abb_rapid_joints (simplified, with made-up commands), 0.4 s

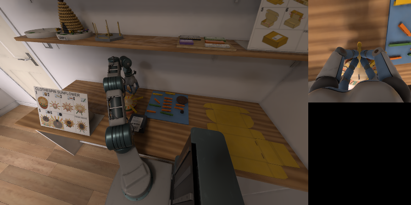R joints 49 16 49 44 67 87 100, 286 -574 121, -6 0 -100, -61 79 4, 14, tips 0 -17 157, 16 0 157, 0 16 157, -17 0 157. Torso joints 500. Base. Head -78 44. Camera -42 82 676, 15 -70 -69, -98 -21 0
MoveAbsJ [48.7,16.5,48.7,44.0,67.1,86.7,100.1], v10, fine, tool0;
g_MoveTo 13.6;
Set_thumb [0.0,-16.8,157.1];
Set_index [16.0,0.0,157.0];
Set_middle [0.0,15.9,157.0];
Set_ring [-17.1,0.0,156.8];
Set_torso [499.7];
Set_base [0.0,0.0,0.0];
Set_head [-78.0,43.9];

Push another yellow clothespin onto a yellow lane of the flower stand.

MoveAbsJ [52.8,19.6,49.1,43.0,54.9,87.2,83.9], v150, fine, tool0;
g_MoveTo 27.8;
Set_thumb [0.0,-23.4,157.0];
Set_index [24.1,0.0,157.0];
Set_middle [0.0,23.2,157.2];
Set_ring [-23.4,0.0,157.1];
Set_base [-0.1,0.0,0.0];
Set_head [-77.9,44.0];
